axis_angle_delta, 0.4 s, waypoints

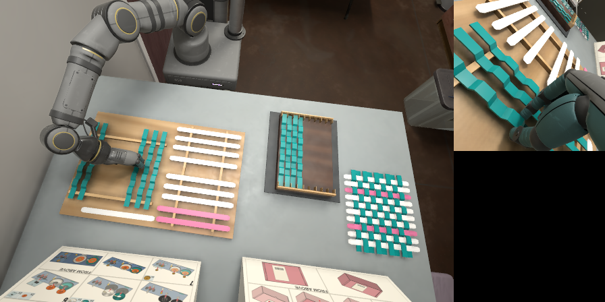R 550 -96 30, 0 0 -100, 5 100 0, 5, tips 12 26 105, 13 51 106, 6 37 62. Base. Camera 708 170 690, -33 1 -94, -10 99 5

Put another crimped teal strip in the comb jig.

position: 0.0 0.0 1.8; rotation: -0.47 0.88 0.04 0.4; gripper: 0.3; thumb: 0.0 0.2 -0.1; index: 0.0 -0.2 -0.1; middle: 0.0 0.0 -0.1
base: 0.0 0.0 0.0
